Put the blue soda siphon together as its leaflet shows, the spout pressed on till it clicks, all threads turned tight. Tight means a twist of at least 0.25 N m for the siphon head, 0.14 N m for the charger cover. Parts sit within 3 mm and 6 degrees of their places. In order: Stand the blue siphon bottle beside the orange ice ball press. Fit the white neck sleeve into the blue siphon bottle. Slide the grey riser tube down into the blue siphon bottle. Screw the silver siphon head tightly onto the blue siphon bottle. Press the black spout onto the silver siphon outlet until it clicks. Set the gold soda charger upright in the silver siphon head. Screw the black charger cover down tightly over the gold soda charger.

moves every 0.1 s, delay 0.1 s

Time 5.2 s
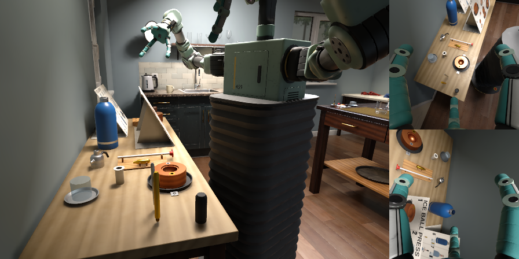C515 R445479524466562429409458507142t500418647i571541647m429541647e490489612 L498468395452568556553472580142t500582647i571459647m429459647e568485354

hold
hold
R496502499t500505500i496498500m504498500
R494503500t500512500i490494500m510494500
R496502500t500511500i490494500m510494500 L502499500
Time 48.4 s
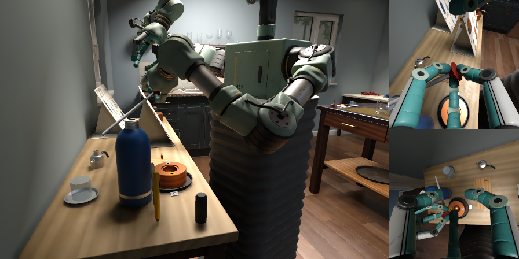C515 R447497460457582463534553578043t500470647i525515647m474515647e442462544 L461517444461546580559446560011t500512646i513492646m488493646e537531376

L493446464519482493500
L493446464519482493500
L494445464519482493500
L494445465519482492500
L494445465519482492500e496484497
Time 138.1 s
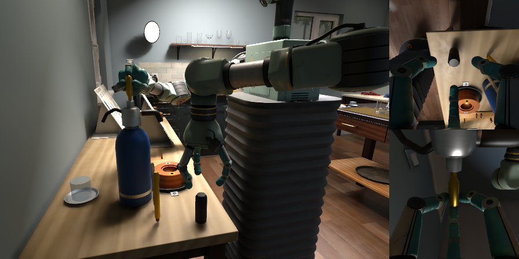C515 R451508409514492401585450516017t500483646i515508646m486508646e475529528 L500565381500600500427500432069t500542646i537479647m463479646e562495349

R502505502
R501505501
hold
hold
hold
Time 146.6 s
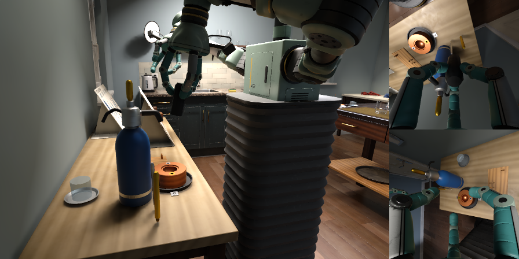C515 R463499472464573442519567572059t500462646i533519647m467519647e484457576 L486511390480598499540507408023t500520646i517490646m482490646e554476355

R512492529535481519500 L475438515504464504500
R508494521525486513500 L467445519504461501500
R504496512514493507500 L456460524506456496500
L448476528507454492500
L445497529509457488500
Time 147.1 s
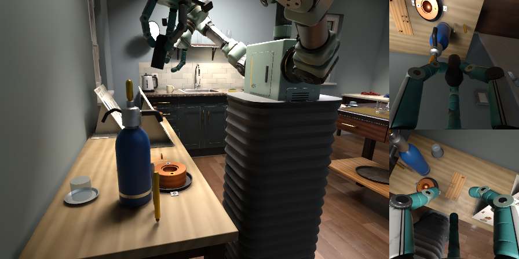C515 R467496484452582469480524595059t500462646i533519647m467519647e494440573 L473485396479597493582514445023t500520646i517490646m482490646e540458369

L448511527509464488500
L461518520508474489500
L474515513505483493500
L489508506503491496500
hold
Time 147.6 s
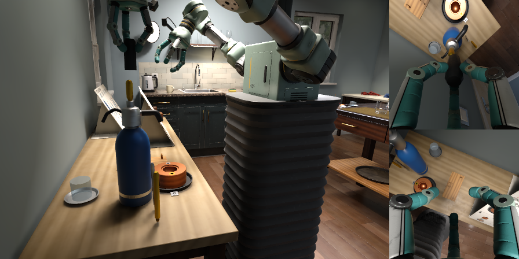C515 R466497485452582470480523595059t500462646i533519647m467519647e494439572 L452488407500600499600500495023t500520646i517490646m482490646e518455394

hold
L502499500
hold
hold
hold
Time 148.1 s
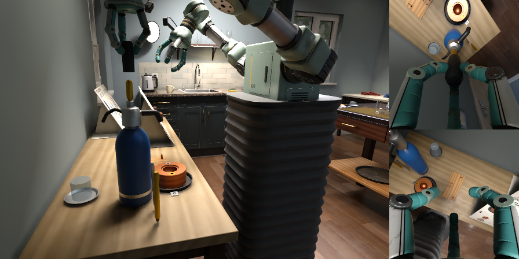C515 R467496485452582470480523595059t500462646i533519647m467519647e495439572 L451489408501600500600499498023t500520646i517490646m482490646e516456396

R501500500 L502500500
R502500499 L503500499
hold
hold
hold
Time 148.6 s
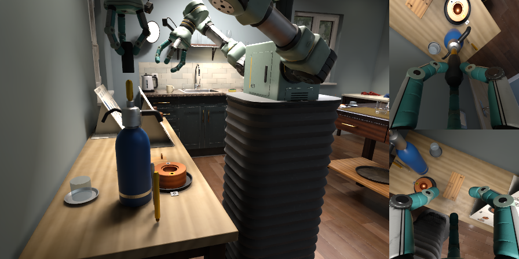C515 R467497484452582470480523595059t500462646i533519647m467519647e494439572 L451489407501600500600499498023t500520646i517490646m482490646e516456396

hold
L501506501
R501498500 L502514501499500501500
L502523500m520512488
L502528500
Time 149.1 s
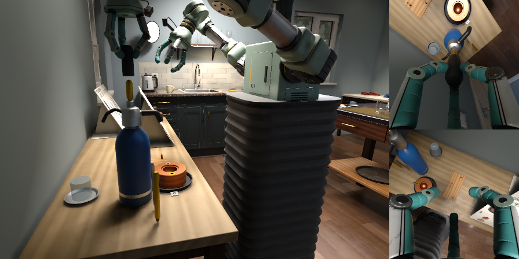C515 R467497484452582470480523595059t500462646i533519647m467519647e494439572 L451492408500600499600500498023t500520646i517490646m482490646e516457395

L502530500
L502529500
L502523500
L502518500
L502513501
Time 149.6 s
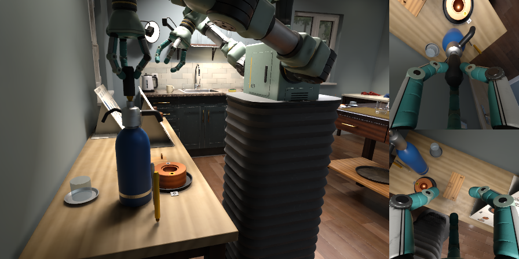C515 R467496484452582470480523595059t500462646i533519647m467519647e494439572 L451505407500600499600500498023t500520646i517490646m482490646e516466388

L502512501
hold
L501503500501500500500
hold
hold
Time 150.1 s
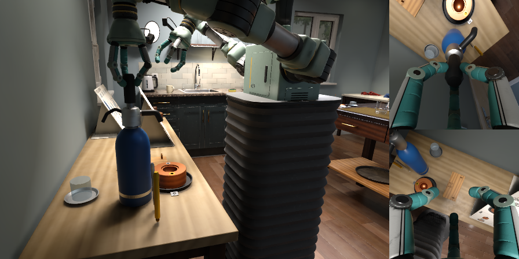C515 R467496484452582470480523595059t500462646i533519647m467519647e494439572 L451509407500600499600500498023t500520646i517490646m482491646e516470386

hold
L502500500500522500500
L502501500499545500500
L502501500499562500500
L501502500500565500500t500484492i482514489m521512488
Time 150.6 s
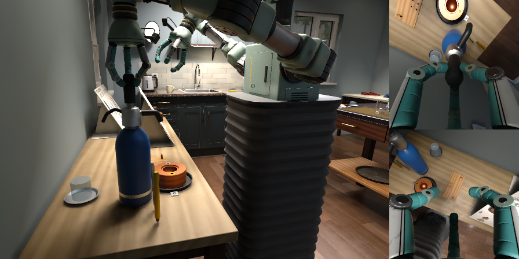C515 R467496484452582470480523595059t500462646i533519647m467519647e494439572 L451509407500600499594500466023t500520646i517490646m482491646e516469386

L501502500500566500500
L501502500500566500500
L501502500500566500500
L501502500500566500500
L501502500500566500500
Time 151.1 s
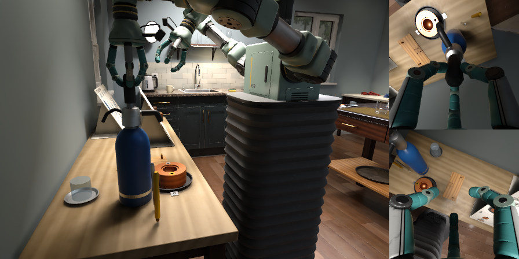C515 R467496484452582470480523595059t500462646i533519647m467519647e494439572 L451509407499600500522500402023t500520646i517491646m482491646e517466386

L501502500500566500500t500483492
L501502500500566500500
L501502501500566500500
L501502501500567500500
L501502501500567500500
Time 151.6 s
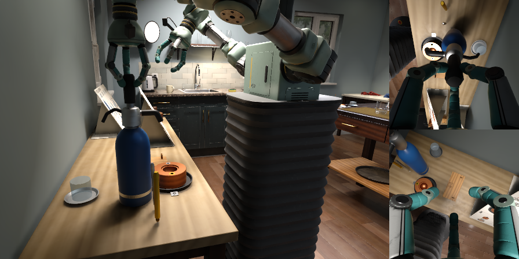C515 R467496484452582470480523595059t500462646i533519647m467519647e494439572 L451509407500600500429500429023t500520646i517491646m482491646e518463387

L501502501499566500500
L501502501500566500500
L501502501500566500500
L501502501500566499500
L501502501500566500500
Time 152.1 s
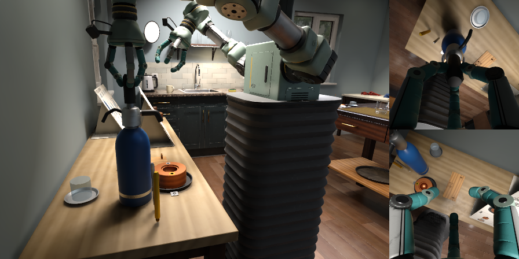C515 R467496484452582470480523595059t500462646i533519647m467519647e494439572 L451509407500600500403500523023t500520646i517491646m482491646e519460388

L501502501500566500500
L502502501500566500500
L502502501499566500500
L502502501500566500500
L502502501500566500500
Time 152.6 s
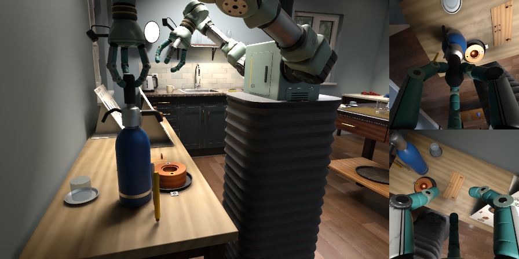C515 R467496484452582470480523595059t500462646i533519647m467519647e494439572 L451509407500600499467501594023t500520646i517491646m482491646e519458389

L502502501500567499500
L502502501500567500500
L501502501500566500500
L502502501500562500500
L502502501499544500500
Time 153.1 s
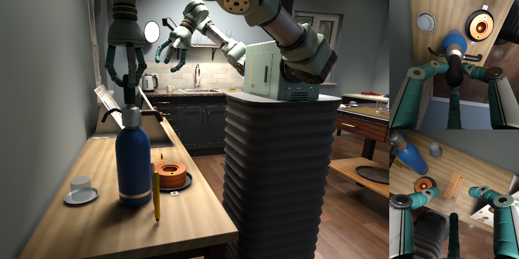C515 R467496484452582470480523595059t500462646i533519647m467519647e494439572 L451509407500600500563501578023t500520646i517491646m482491646e520457389

hold
hold
hold
L502501500500500499500t500487494i486511492m517508491
L502499500t500496498i495504498m506503498
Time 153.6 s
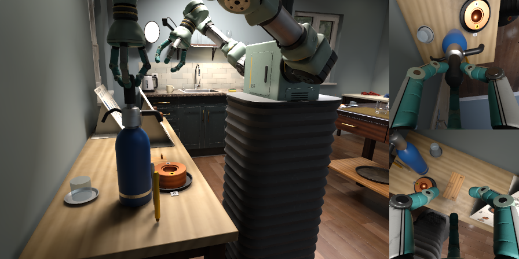C515 R467496484452582470480523595059t500462646i533519647m467519647e494439572 L451510407499600499582501557023t500520646i517491646m482491646e520456389

Lt500501500i501500500m499500500
L501498501500496500500t500502500i501499500m498499500
L502498501500477500500t500503500i502499500m497499500
R502499500 L502498501500455500500t500504500i503498500m497498500e495507502
L502499500500438500500t500506500i506497500m495497500
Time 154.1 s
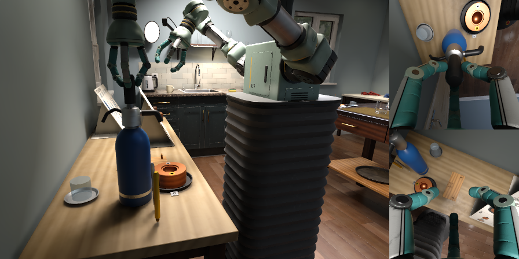C515 R467496484452582470480523595059t500462646i533519647m467519647e494439572 L451509407500600499574500568030t500523646i519489646m479489646e520456390

L501499500500433500500i505497500m496497500
L501499500500433500500
L501498500500433500500
L502498500500433500500
L502498500500433500500
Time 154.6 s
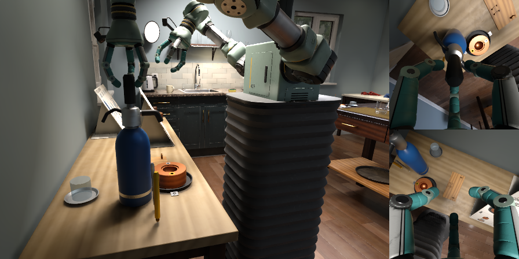C515 R467497484452582470480523595059t500462646i533519647m467519647e494439572 L451509407501600500482500598041t500529646i525486646m475486646e519458390

L502499501499433500500
L502499501499433500500
L502499501499433500500
L502499501500433500500
L502499500500433500500
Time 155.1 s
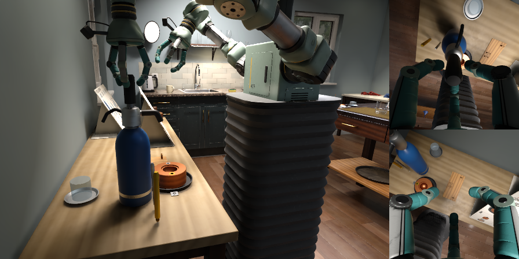C515 R467497484452582470480523595059t500462646i533519647m467519647e494439572 L451509407501600500406501535041t500529646i525486646m475486646e519459389

L502499500499433500500
L502498500499433500500e495509500
L502499500499433500500
L501499501500433500500
L501499501500433500500
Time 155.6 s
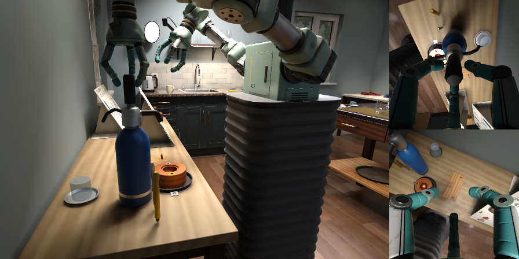C515 R467496484452582470480523595059t500462646i533519647m467519647e494439572 L451509407501600500422500438041t500529646i525486646m475486646e518462388

L501499501500433500500
L502499501499433500500
L502499500499432500500
L502499500499432500500
L502499500500433500500
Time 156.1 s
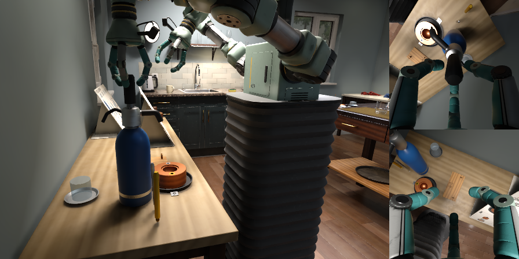C515 R467497484452582470480523595059t500462646i533519647m467519647e494439572 L451509407500600500513500401041t500529646i525486646m475486646e517464387

L502499500500433500500
L502499500500433500500
L502499500500433500500
L502499501500433500500
L501499501500437500500
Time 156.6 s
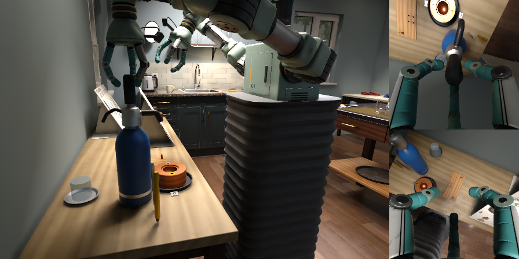C515 R467497484452582470480523595059t500462646i533519647m467519647e494439572 L451509407500600500592500460041t500529646i525486646m475486646e517467387

L501498501500456500500
L502499500500478500500
L502499500500494500500
hold
hold
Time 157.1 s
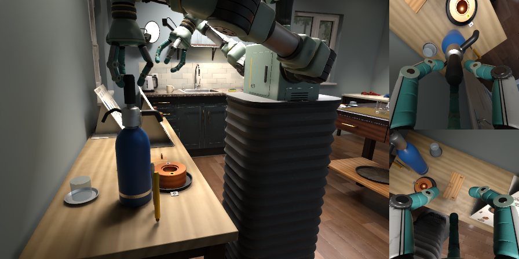C515 R467497484452582470480523595059t500462646i533519647m467519647e494439572 L451509407501600500600499509041t500529646i525486646m475486646e516469386

Lt500497500i497501500m503501500
Lt500491500i496502500m508504500
Lm504502500
L502500501t500496500i497502500m504502500
Lt500501500i497502500m503502500
Li497502500
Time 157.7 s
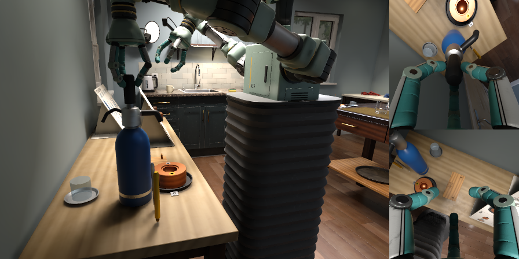C515 R467497484452582470480523595059t500462646i533519647m467519647e494439572 L451509407501600500600499508030t500522646i521488646m480489646e516469386

Lt500499500i499500500m501500500
L501499501500503501500t500491497i491505496m510506495
L502499501500521501500t500487495i485508493m515509492
L502500500500542501500t500487494i485508492m516509491e498499502
L502500500500557500500t500486494i485509491m518509490
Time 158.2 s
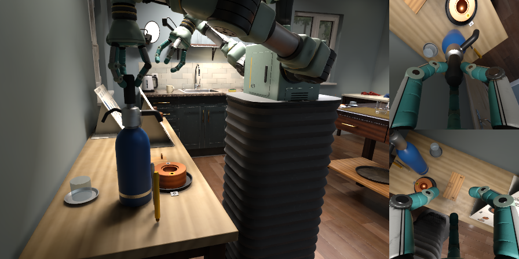C515 R467497484452582470480523595059t500462646i533519647m467519647e494439572 L451509407500600500600500502024t500521646i517490646m482491646e516469386

L501500500500562500500t500485493i483511490m520510489
L501500500500563500500t500484492i482512488m522511487
L501501500500563500500t500482491i480514487m524512486
L501501500500563500500t500480490i477515485m526513484
L501501500500563500500
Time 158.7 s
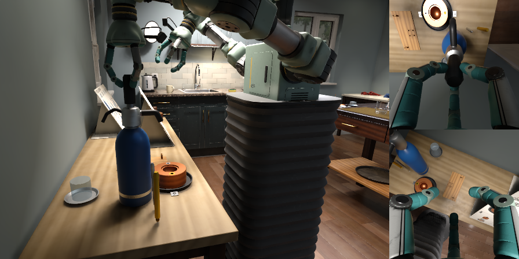C515 R467497484452582470480523595059t500462646i533519647m467519647e494439572 L451510407500600500562500422023t500520645i517490645m483491645e517467386

L501501500500563500500
L501501500500562501500
L501500501500562501500t500481490i478514485m525513484
L502500500500563500500
L501500500500563500500
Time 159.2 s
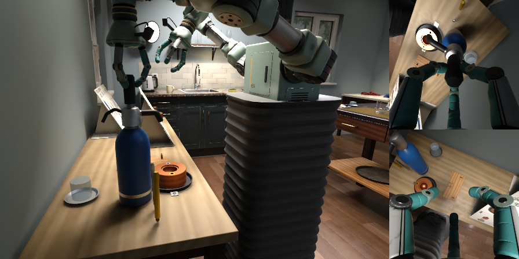C515 R467497484452582470480523595059t500462646i533519647m467519647e494439572 L451510407500600500472500404023t500519645i517490645m483491645e518464387

L501501500500563500500
L501501501500563500500
L502500501500563500500
L501500500500563500500t500480490i477515485m526514483
L501500500500563500500
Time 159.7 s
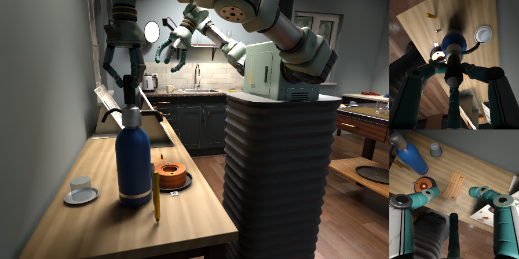C515 R467497484452582470480523595059t500462646i533519647m467519647e494439572 L451510407500600500405500468023t500519645i517490645m483490645e518461388

L501500500500563500500
L502500501500560500500
L501500500500548500500
L502500500500535500500
L501500500500525500500
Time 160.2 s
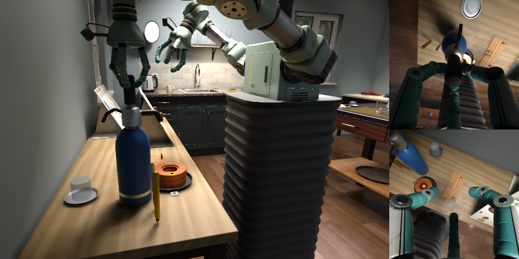C515 R467497484452582470480523595059t500462646i533519647m467519647e494439572 L451510407500600500417501556023t500519645i517490645m483490645e519459389

L501500500500521501500
L501500500500520501500t500481490i478515485m526513484
L502500500500523500500
L502500500500535500500
L501500501500549500500
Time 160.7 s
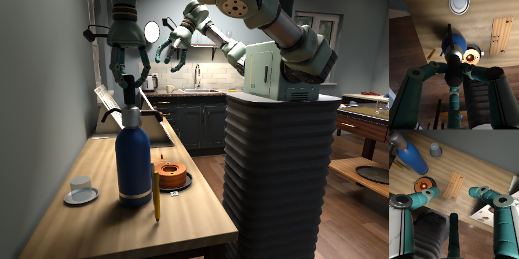C515 R467497484452582470480523595059t500462646i533519647m467519647e494439572 L451510407500600500442500581023t500519645i517490645m483490645e519459389

L501500500500559500500
L501500500500560500500
L501500500500548500500
L501500500500535500500
L501500500500525500500
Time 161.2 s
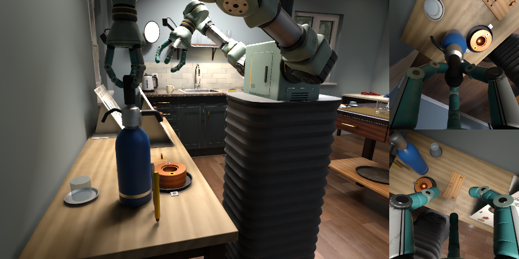C515 R467497484452582470480523595059t500462646i533519647m467519647e494439572 L451510407500600500517500598023t500519645i517490645m483490645e519458389

L501500500500521500500
L501500500500520500500
L501500500500523500500
L501500501500535500500
L501500501500545500500
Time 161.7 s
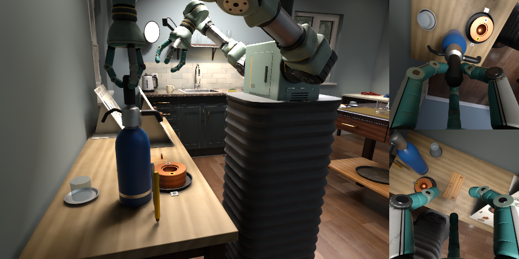C515 R467497484452582470480523595059t500462646i533519647m467519647e494439572 L451510407500600500551500586023t500519645i517490645m483490645e519457390

L501500500500537500500
L502500500500520500500t500480489m527512483
hold
hold
hold
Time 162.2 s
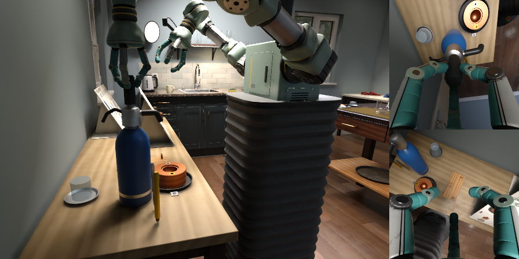C515 R467497484452582470480523595059t500462646i533519647m467519647e494439572 L451510407501600499583500556023t500519645i517490645m484490645e520457390

Lt500490496i488508494m514507493
L501499501t500500501i499500500m501500500
L501498501t500502500i501499500m499499500
L501498501500496500500t500502500i502499500m498499500
L501499500501477500500t500503499i503499500m498498500
L501498500501455501500t500505500i505498500m495497500
L501498500500439500500t500506500m495497500e496508500
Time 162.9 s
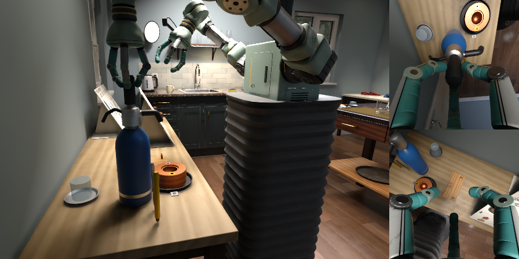C515 R467497484452582470480523595059t500462646i533519647m467519647e494439572 L451510407501600500574499567030t500523646i520488645m480488646e520457390

L502498500500434500500t500504501i504498501
L502499500500433500500t500502501
L502498500500432500500t500501501m499500501
L502498501500433500500
L502498501500433500500
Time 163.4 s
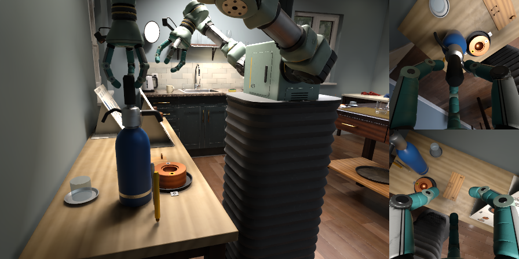C515 R467497484452582470480523595059t500462646i533519647m467519647e494439572 L451510407500600500482500598041t500529647i524486646m475485646e519459389

L502499501500433500500
L501499500500433500500
L501499500500433500500
L501498500500433500500
L502498501500433500500
